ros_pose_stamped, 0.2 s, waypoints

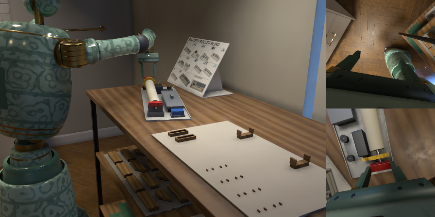R 620 -213 84, -19 -17 -97, -66 75 0, 55. L 361 382 128, 0 0 -100, 0 -100 0, 110. Base. Camera -761 -1313 442, 77 56 -30, 59 -81 -1
right_pose: {position: {x: 0.6196, y: -0.2127, z: 0.0837}, orientation: {x: 0.351, y: -0.927, z: 0.046, w: 0.119}}
right_gripper: {position: 0.0548}
left_pose: {position: {x: 0.3611, y: 0.3816, z: 0.1281}, orientation: {x: -1.000, y: 0.000, z: 0.000, w: 0.000}}
left_gripper: {position: 0.1100}
base: {forward: 0.0000, left: 0.0000, turn_left: 0.000}

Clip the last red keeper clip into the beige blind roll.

right_pose: {position: {x: 0.6174, y: -0.2153, z: 0.0833}, orientation: {x: 0.352, y: -0.931, z: 0.035, w: 0.089}}
right_gripper: {position: 0.0436}
left_pose: {position: {x: 0.3610, y: 0.3814, z: 0.1282}, orientation: {x: -1.000, y: 0.000, z: 0.000, w: 0.000}}
base: {forward: 0.0003, left: 0.0000, turn_left: 0.000}
